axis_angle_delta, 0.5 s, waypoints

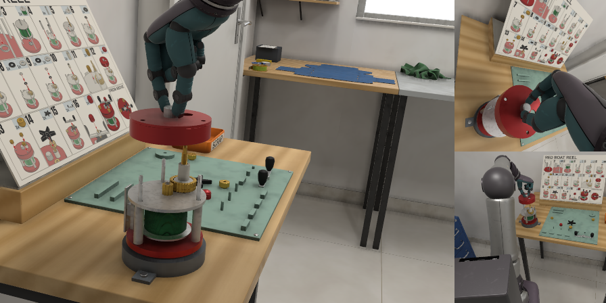R 596 -76 201, -5 -3 -100, 57 -82 0, 5, tips 15 32 124, 16 59 125, 6 45 63, -11 42 56, -22 42 51. Base. Camera 588 554 339, -10 -95 -29, -99 8 8

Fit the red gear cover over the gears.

position: -0.1 0.1 -2.6; rotation: 0.00 -1.00 0.03 1.4; gripper: 0.0; thumb: 0.1 1.4 -0.5; index: 0.2 -1.5 -0.5; middle: 0.0 0.0 0.0; ring: 0.0 0.0 0.0; little: 0.1 -0.1 0.0
base: 0.0 0.0 0.0
